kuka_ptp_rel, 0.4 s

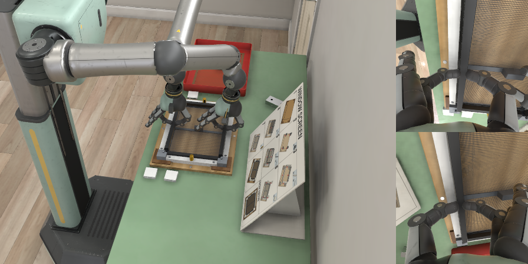R joints 97 -2 -124 67 -62 25 -19, 568 -2 882, -11 0 -99, -99 0 11, 5, tips 0 -15 128, 23 92 137, 0 8 131, -23 94 137. L joints 94 8 -113 111 -67 0 11, 381 -3 879, -6 0 -100, 100 1 -6, 7, tips 0 15 129, 23 -87 141, 0 -10 130, -23 -89 140. Torso joints 769. Base. Camera 670 -1199 2025, -12 71 -69, 99 16 0

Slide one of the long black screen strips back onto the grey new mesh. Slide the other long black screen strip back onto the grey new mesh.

R: PTP_REL {A1 -0.72, A2 -0.59, A3 -0.49, A4 -1.49, A5 -0.05, A6 1.02, A7 -0.72}
R: GRIP(0.0)
R: SET_thumb({thumb_x 0.0, thumb_y 2.6, thumb_z -0.9})
R: SET_index({index_x 0.0, index_y -5.7, index_z 3.1})
R: SET_middle({middle_x 0.0, middle_y -3.3, middle_z -3.1})
R: SET_ring({ring_x 0.0, ring_y -1.0, ring_z 0.6})
L: PTP_REL {A1 -0.52, A2 -0.76, A3 -0.29, A4 -0.92, A5 -0.29, A6 0.51, A7 -0.09}
L: GRIP(0.0)
L: SET_index({index_x 0.0, index_y 0.2, index_z -0.4})
L: SET_ring({ring_x 0.0, ring_y 4.5, ring_z 2.4})
